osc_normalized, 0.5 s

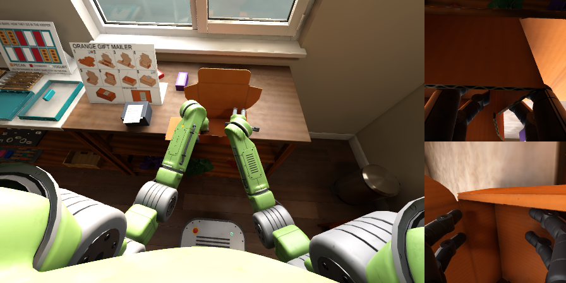R 598 -76 63, 71 -7 -70, -69 8 -72, 87, tips 18 -50 146, 18 53 147, -18 50 147, -18 -50 147. L 580 104 25, 42 0 -91, -2 100 -1, 0, tips 18 5 145, 18 -8 145, -18 -5 146, -18 10 147. Base. Head 4 59. Camera 95 6 698, 52 4 -86, 8 -100 0

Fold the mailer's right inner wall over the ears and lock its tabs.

[-0.008, -0.084, 0.003, -0.009, -0.054, 0.013, -0.38, 0.000, 0.000, 0.000, 0.000, -0.015, -0.003, 0.000, 0.000, 0.000, 0.000, 0.000, 0.000, 0.000, 0.000, 0.000, 0.000, 0.000, 0.000, 1.00, 0.000, 0.000, 0.000, 0.000, 0.000, 0.000, 0.000, 0.000, 0.000, 0.000, 0.000, 0.000, 0.000, 0.000, 0.000, 0.000, 0.000]
